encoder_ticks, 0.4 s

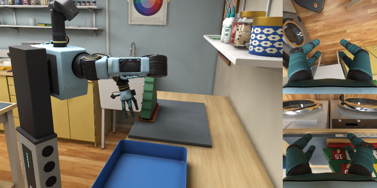R joints 99 55 -117 140 67 -89 57, 335 -218 942, 16 -27 -95, 86 51 0, 85, tips 18 -51 131, 19 50 132, -19 53 131, -19 -50 131. L joints 124 105 -105 131 96 -110 -45, 303 399 1082, -1 0 -100, -30 95 0, 50, tips 19 33 131, 19 -33 131, -19 -33 131, -19 33 131. Torso joints 741. Base. Camera -518 -1037 1417, 72 63 -30, 67 -75 2
3169,2675,721,3643,2813,1037,2691,85,18,-51,131,19,50,132,-19,53,131,-19,-50,131,3462,3244,856,3539,3139,798,1541,50,19,33,131,19,-33,131,-19,-33,131,-19,33,131,741,0,0,2048

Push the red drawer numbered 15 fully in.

3194,2424,795,3547,2865,922,2718,90,18,-53,131,19,53,131,-19,53,131,-19,-53,131,3463,3244,856,3540,3139,798,1542,49,19,33,131,19,-33,131,-19,-33,131,-19,33,131,741,0,0,2048
